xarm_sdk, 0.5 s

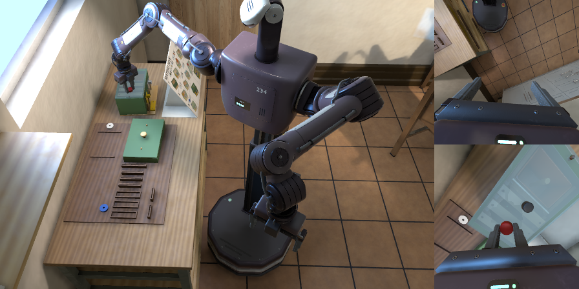R 19 -746 1009, 0 0 -100, -98 19 0, 27. L 545 285 1404, 0 0 -100, 0 100 0, 110. Base. Camera 966 382 2266, -53 -34 -77, -53 85 -1
right.set_servo_cartesian([19.4, -745.9, 1008.6, 179.9, -0.2, -100.8])
right.set_gripper_position(212)
left.set_servo_cartesian([544.8, 285.2, 1403.9, 179.9, -0.1, 180.0])
left.set_gripper_position(850)
base.move(0.0, 0.0, 0.0)

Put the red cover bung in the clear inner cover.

right.set_servo_cartesian([19.3, -745.6, 1008.5, 179.8, -0.1, -100.7])
right.set_gripper_position(305)
left.set_servo_cartesian([544.8, 285.4, 1403.7, 179.9, -0.2, 180.0])
